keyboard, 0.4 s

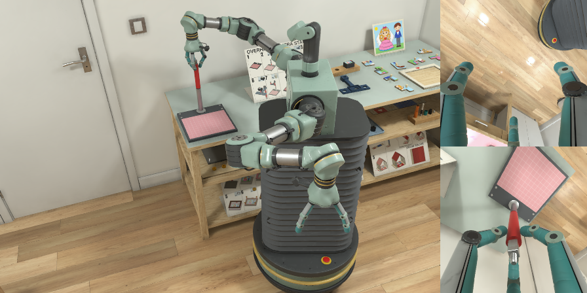R -192 928 1969, 1 100 0, -93 0 -37, 27, tips 0 -21 146, 18 11 145, -19 11 146. L 242 964 904, 0 100 0, 6 0 100, 142, tips 0 82 147, 71 -41 147, -71 -41 147. Base. Camera 1216, -4 59 80, 100 7 0

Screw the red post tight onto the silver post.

R> q47 z4 thumb 0 -2 0 index 1 1 1 middle -1 0 1
